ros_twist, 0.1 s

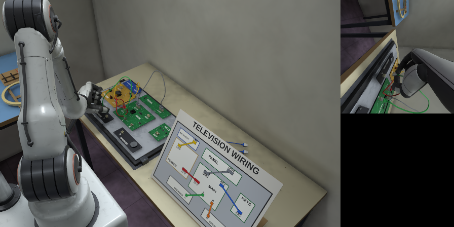R 423 467 86, 75 -2 -66, 1 100 -1, 0, tips 24 53 154, 27 79 157, 9 64 89, -15 61 79, -31 59 72. Base. Camera 9 -507 967, 47 58 -67, 78 -63 0

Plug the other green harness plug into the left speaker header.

twist: {linear: {x: 0.011, y: -0.023, z: -0.054}, angular: {x: 0.00, y: 0.00, z: 0.00}}
gripper: {position: 0.000}
thumb: {thumb_x: 0.000, thumb_y: 0.000, thumb_z: 0.000}
index: {index_x: 0.000, index_y: 0.000, index_z: 0.000}
middle: {middle_x: 0.000, middle_y: 0.000, middle_z: 0.000}
ring: {ring_x: 0.000, ring_y: 0.000, ring_z: 0.000}
little: {little_x: 0.000, little_y: 0.000, little_z: 0.000}
cmd_vel: {linear: {x: 0.000, y: 0.000}, angular: {z: 0.00}}
